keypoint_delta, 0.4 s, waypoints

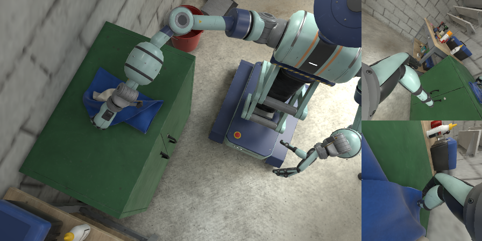R -345 1132 316, -60 77 22, -38 -3 -93, 0, tips 15 39 123, 17 57 125, 7 45 62, -10 43 55. L 381 1132 164, -88 36 32, 26 -19 95, 96, tips 15 12 123, 21 -106 124, 4 -106 125, -13 -107 122. Camera 2058, -1 96 27, 100 1 0

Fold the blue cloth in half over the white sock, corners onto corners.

R501431547494504477498503467t501509497i501491497m500499501r500500500 L500500501501499499501499499
